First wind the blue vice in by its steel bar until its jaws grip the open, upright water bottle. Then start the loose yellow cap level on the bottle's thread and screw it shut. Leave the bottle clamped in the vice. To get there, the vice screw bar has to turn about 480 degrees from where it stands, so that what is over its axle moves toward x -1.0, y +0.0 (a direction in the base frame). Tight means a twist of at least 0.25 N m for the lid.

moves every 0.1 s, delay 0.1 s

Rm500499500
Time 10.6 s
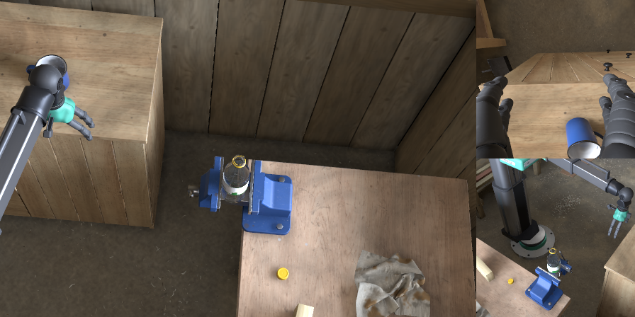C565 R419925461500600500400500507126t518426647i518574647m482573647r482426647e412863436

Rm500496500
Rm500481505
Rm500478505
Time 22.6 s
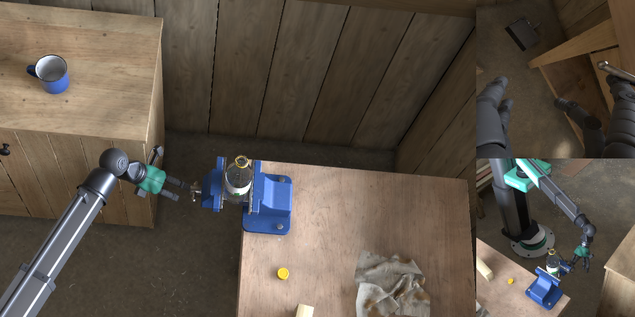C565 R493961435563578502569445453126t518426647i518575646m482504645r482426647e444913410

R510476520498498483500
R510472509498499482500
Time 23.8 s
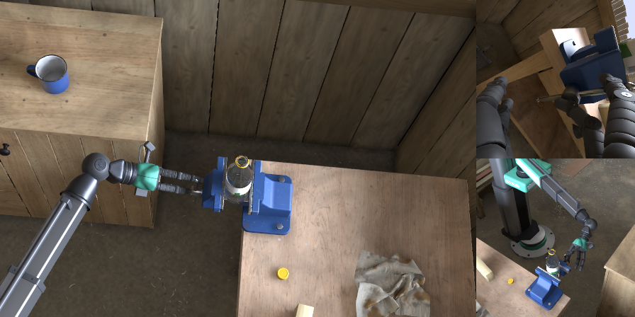C565 R501938428591541502538418457126t518426647i518569649m482504645r482426647e434913405

R499501485
R499502488
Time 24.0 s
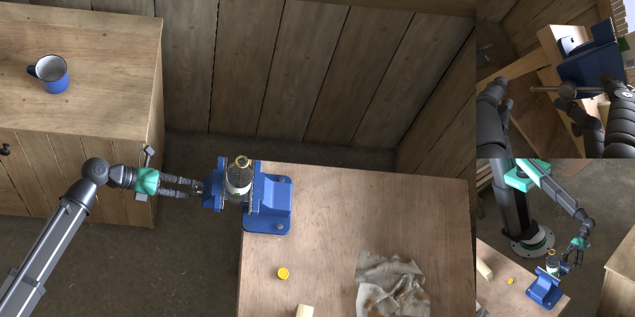C565 R501938425591541502538418458126t518426647i518569648m482504645r482426647e434913401

R498502490501501501500
R499502493
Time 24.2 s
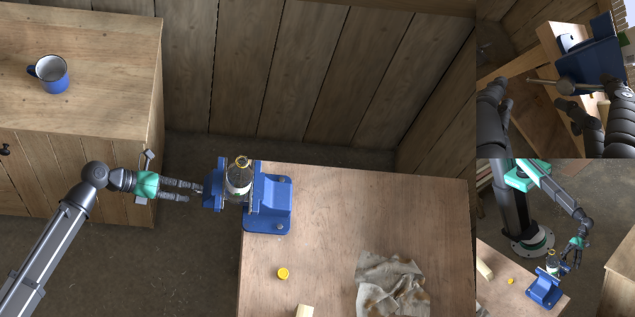C565 R501938423591541502538418458126t518426647i518569648m482504645r482426647e434913400

hold
R499501495
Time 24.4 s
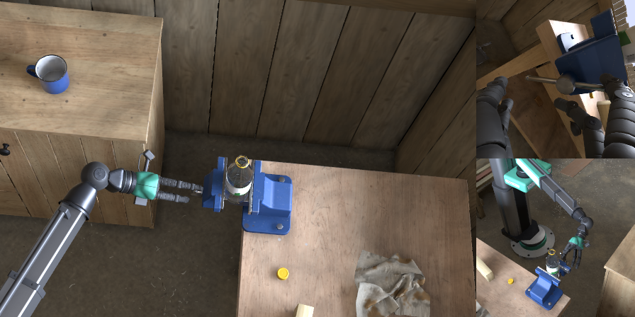C565 R501938423591541502538417459126t518426647i518569648m482504645r482426647e434913399

hold
Rt500506500i500500498m500518502r500504500
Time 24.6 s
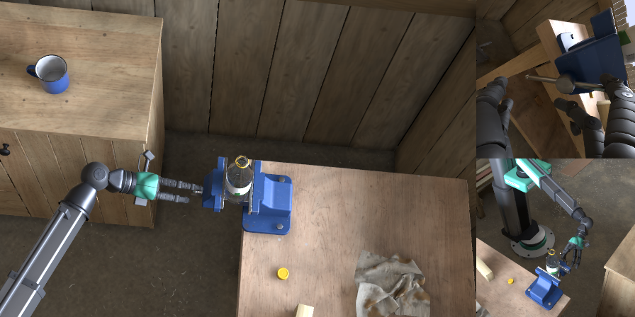C565 R501938423591541502538417459126t518426647i518569648m482504645r482426647e434913399

R497500499t500519500i500492498m500531502r500512500
R493500503t500519500i500492498
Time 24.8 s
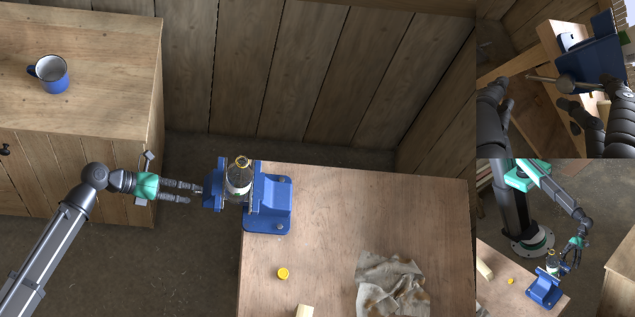C565 R501938423591541502538417459121t518430647i518568648m482513646r482429647e434913399

R483499507502501500500t500516499i500490499r500511499
R474499507503501499500t500512500i500488500r500511500
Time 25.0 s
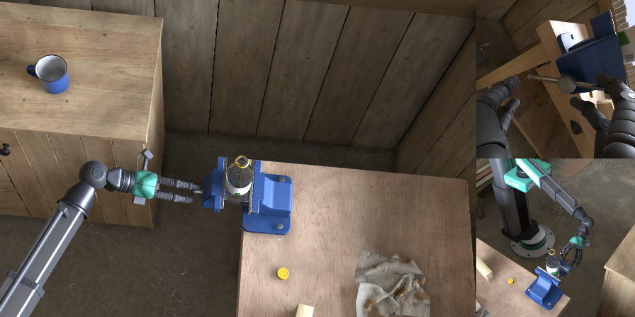C565 R497938424591541501538418458097t518447647i518560647m482533647r482439647e431913401

R471497495510500498500t500510500i500488500r500511500
R474494480517500498500t500508500i500488500r500512500
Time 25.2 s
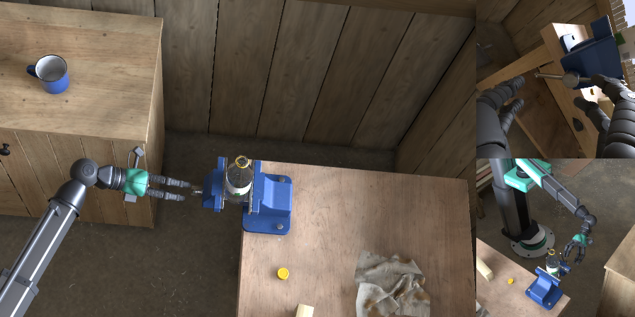C565 R491938424592540504537420452082t518454647i518552647m482535647r482446647e425913399

R487492467523499498500t500506500i500488500r500511500
R503492460525499499500t500505500i500488500r500512500
